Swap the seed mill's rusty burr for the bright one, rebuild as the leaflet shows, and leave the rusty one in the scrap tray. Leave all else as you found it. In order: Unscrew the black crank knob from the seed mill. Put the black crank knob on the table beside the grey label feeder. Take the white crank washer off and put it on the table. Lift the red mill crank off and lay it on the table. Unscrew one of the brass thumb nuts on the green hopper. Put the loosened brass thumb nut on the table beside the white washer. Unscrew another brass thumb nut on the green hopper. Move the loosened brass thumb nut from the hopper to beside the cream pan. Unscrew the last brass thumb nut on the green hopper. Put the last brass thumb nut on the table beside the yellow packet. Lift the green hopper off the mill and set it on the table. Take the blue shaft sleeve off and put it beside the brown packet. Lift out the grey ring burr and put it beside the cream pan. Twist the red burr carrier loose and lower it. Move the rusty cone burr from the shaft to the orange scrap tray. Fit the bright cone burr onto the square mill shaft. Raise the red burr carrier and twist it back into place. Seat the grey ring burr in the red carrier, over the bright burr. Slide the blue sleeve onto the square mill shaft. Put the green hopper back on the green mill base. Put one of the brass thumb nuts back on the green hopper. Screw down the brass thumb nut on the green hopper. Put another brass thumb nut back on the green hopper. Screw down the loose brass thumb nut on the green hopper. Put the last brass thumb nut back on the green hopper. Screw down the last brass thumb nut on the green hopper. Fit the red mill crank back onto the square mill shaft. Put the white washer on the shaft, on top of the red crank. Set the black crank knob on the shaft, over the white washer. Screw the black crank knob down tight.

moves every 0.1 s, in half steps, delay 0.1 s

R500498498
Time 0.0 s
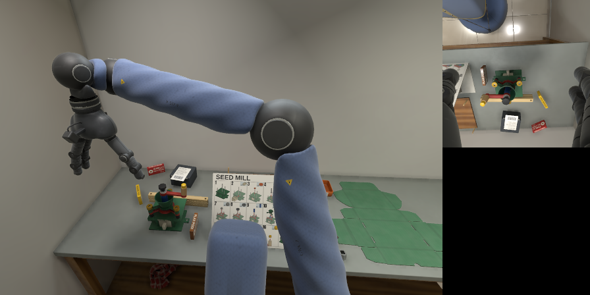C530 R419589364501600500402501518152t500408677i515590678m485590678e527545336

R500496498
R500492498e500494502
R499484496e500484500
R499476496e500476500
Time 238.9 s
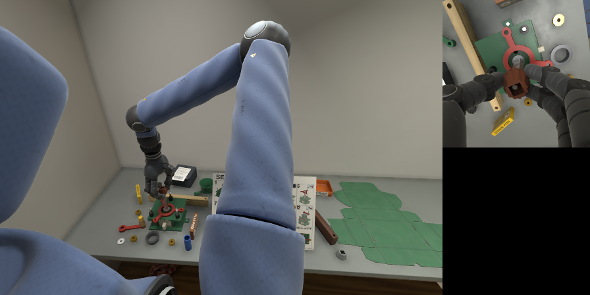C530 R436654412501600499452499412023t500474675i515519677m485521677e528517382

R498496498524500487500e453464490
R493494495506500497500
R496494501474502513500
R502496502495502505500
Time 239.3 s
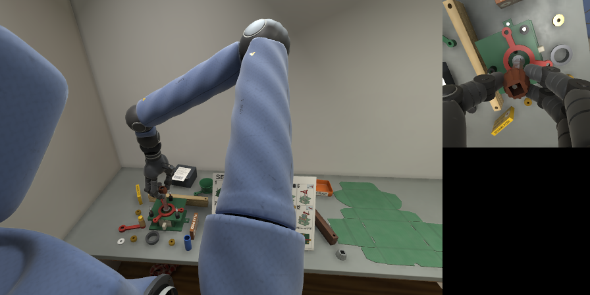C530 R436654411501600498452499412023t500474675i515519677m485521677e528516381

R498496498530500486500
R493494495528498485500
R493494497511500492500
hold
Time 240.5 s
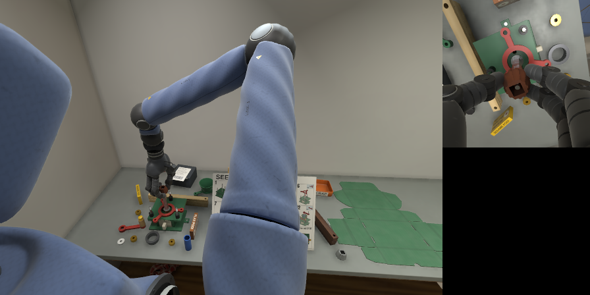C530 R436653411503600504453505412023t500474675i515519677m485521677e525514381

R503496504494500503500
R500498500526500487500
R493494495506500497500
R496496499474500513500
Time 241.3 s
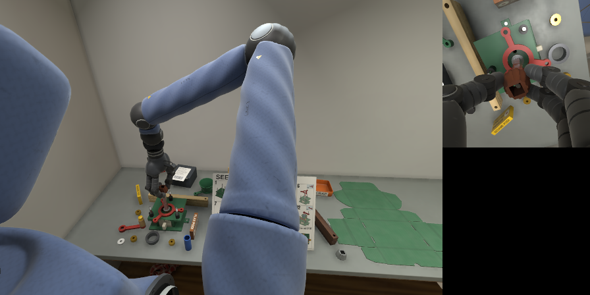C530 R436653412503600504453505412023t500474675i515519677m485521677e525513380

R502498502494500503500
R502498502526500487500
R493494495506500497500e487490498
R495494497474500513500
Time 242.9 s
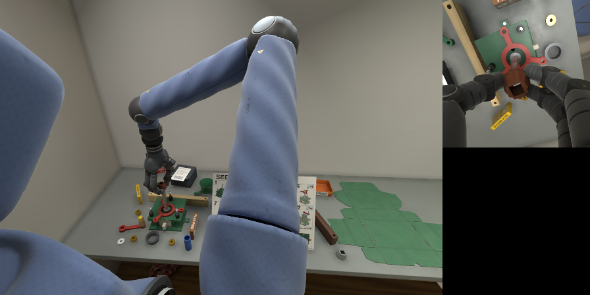C530 R436647412500600499452499412023t500474675i515519677m485521677e528511378

hold
Rt500535483m500466483
R498496498
R502486500
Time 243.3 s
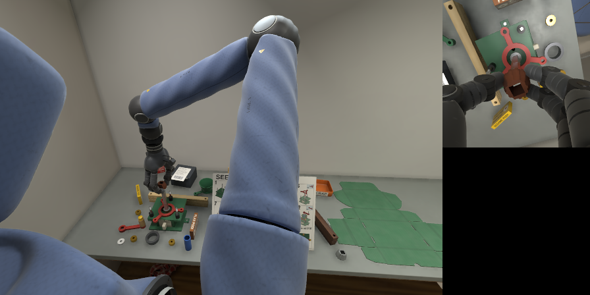C530 R436647412500600499452499412023t500474675i515519677m485521677e528511378

R506474501500502498500
R521462504500504498500
R538454509500506500500e536476475
R564454516502510500500e555476467
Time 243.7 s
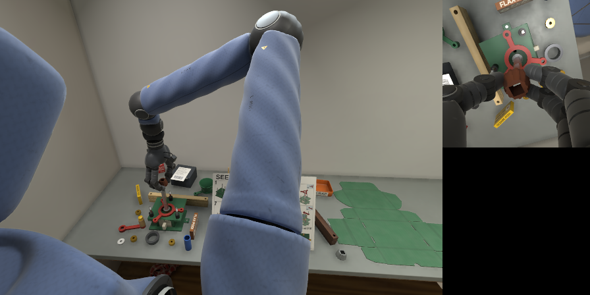C530 R440641413501600499451499413023t500474675i515519677m485521677e532506374

R583458519500514500500e567482467
R592458523500516500500e571486464
R594458523500514498500e566488463
R592460521500514498500e562490462
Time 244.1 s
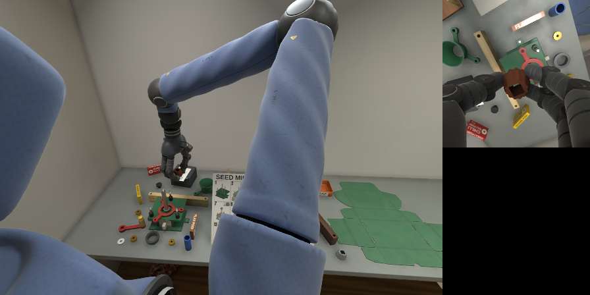C530 R459632418500600499442499419023t500474675i515519677m485521677e548502366

R592458523500516498500e560488460
R592462523500514498500e554490463
R594466525500514498500e553494466
R596478525500516498500e553502470
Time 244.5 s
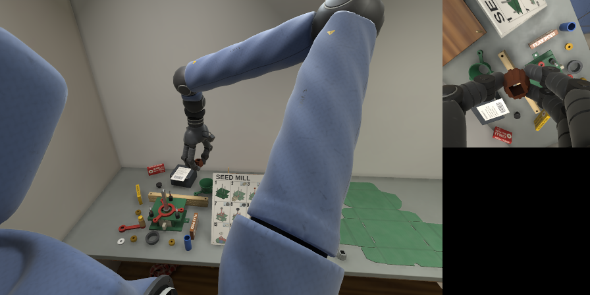C530 R480624423500600499433499426023t500474675i515519677m485521677e561500356

R598490524502516498500e550508472
R598496524502514498500e546512475
R600496524500514498500e545512477
R598494524500514498500e541512478
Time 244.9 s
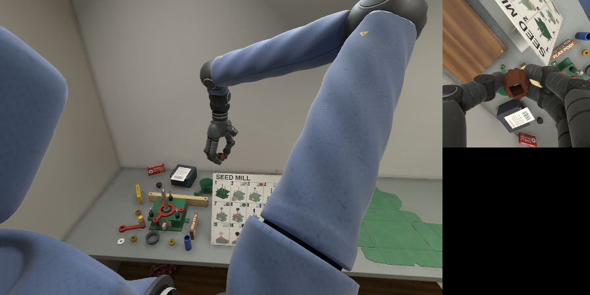C530 R503622429500600499425499434023t500474675i515519677m485521677e573502350

R598496524502516498500e539514480
R598498524502516498500e535516481
R601498526502514498500e532516484
R598504524500514498500e530520488
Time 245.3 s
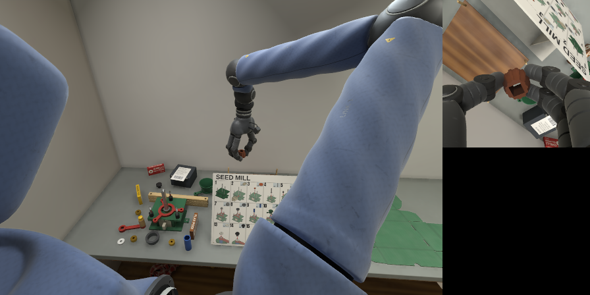C530 R526622435500600499418499443023t500474675i515519677m485521677e581505345

R596510525500514498500e529524494
R594526523502516498500e529530501
R590540522502516498500e529540505
R586546523502514498500e541564511
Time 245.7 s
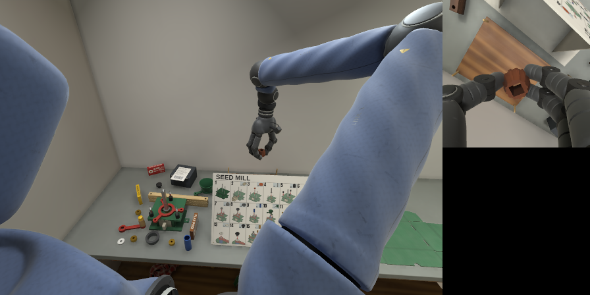C530 R547627441500600499412499453023t500474675i515519677m485521677e588511343

R585550521502514498500e541568511
R587550520502514498500e528552509
R585548521502516498500e520546510
R581546521502516498500e515544513
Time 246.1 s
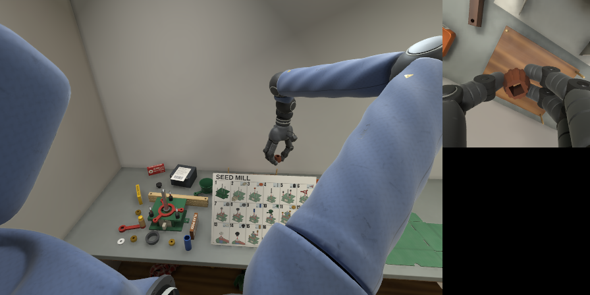C530 R568639446500600499407500463023t500474675i515519677m485521677e595522345

R583548521500514500500e521560516
R585548521502514500500e525568516
R587550520502514498500e517562517
R585550519502514498500e506554523
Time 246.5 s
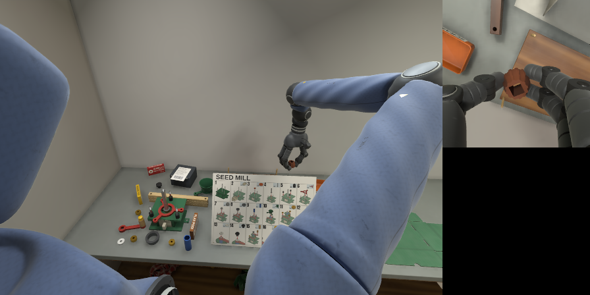C530 R587651451500600498403499474023t500474675i515519677m485521677e600535348

R583546521502516498500e501550524
R583546521502516498500e503564526
R583548521502514498500e503574528
R585552521502514498500
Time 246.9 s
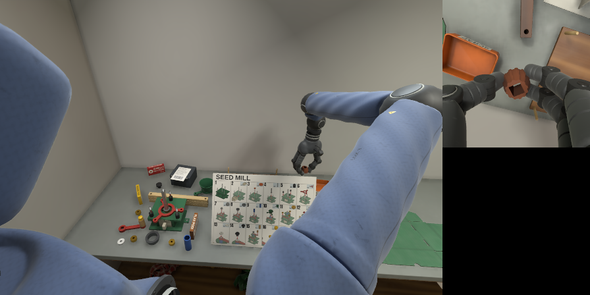C530 R607662457500600498401500486023t500474675i515519677m485521677e601547352

R581552519502514498500
R566552516502514498500
R554552514502512498500
R539544511502508498500
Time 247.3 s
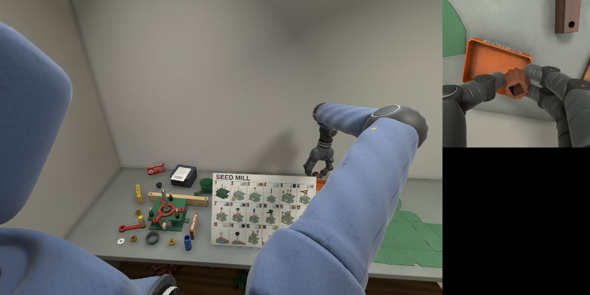C530 R624675461500600498400500497023t500474675i515519677m485521677e598559359

R525532505502506498500e488558523
R515518503502506498500
R508512500
R500502500
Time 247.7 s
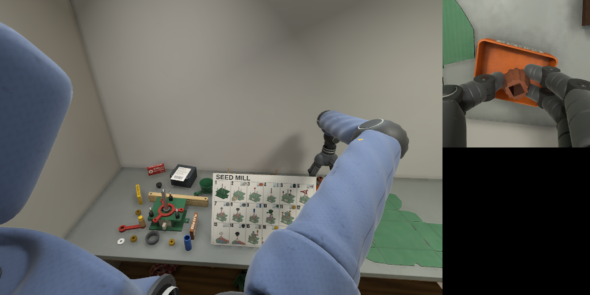C530 R630683463500600498400500501023t500474675i515519677m485521677e597566361

hold
R495494497502500500500
R498496498
hold
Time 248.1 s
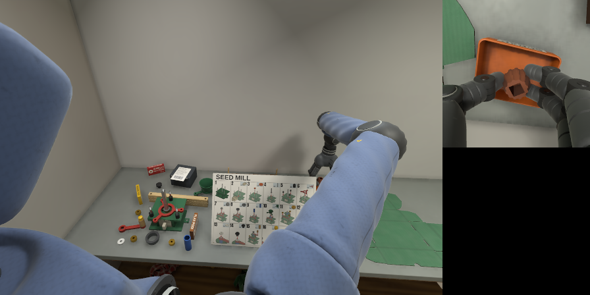C530 R631683463501600499400501501023t500474675i515519677m485521677e597567361

R498504502
R499514504
R496524503
R498528500
